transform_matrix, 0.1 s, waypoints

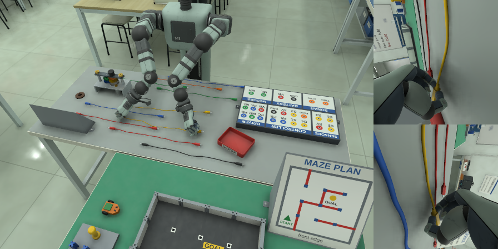R 639 -215 9, -2 -69 -72, 100 -3 0, 1, tips 15 29 90, 15 48 91, 5 36 57, -9 33 51. L 654 220 10, 1 70 -72, -100 3 1, 1, tips 15 -29 90, 15 -48 91, 5 -37 58, -9 -34 52. Base. Camera 1430 440 925, -65 -23 -73, -28 96 -5
right matrix: 0.025 0.999 -0.024 0.639 0.719 -0.034 -0.694 -0.215 -0.694 0.000 -0.720 0.009; gripper: 0.001; thumb: 0.015 0.029 0.090; index: 0.015 0.048 0.091; middle: 0.005 0.036 0.057; ring: -0.009 0.033 0.051
left matrix: -0.028 -1.000 0.013 0.654 -0.718 0.029 0.696 0.220 -0.696 0.010 -0.718 0.010; gripper: 0.001; thumb: 0.015 -0.029 0.090; index: 0.015 -0.048 0.091; middle: 0.005 -0.037 0.058; ring: -0.009 -0.034 0.052
base: 0.000 0.000 0.000

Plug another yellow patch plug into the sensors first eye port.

right matrix: 0.027 0.999 -0.022 0.640 0.718 -0.035 -0.695 -0.205 -0.696 0.003 -0.718 0.039; gripper: 0.000; thumb: 0.015 0.035 0.086; index: 0.017 0.041 0.087; middle: 0.005 0.036 0.055; ring: -0.009 0.033 0.049
left matrix: -0.021 -1.000 0.019 0.653 -0.717 0.029 0.697 0.218 -0.697 0.001 -0.717 0.039; gripper: 0.000; thumb: 0.016 -0.035 0.086; index: 0.017 -0.040 0.087; middle: 0.005 -0.037 0.055; ring: -0.009 -0.034 0.050
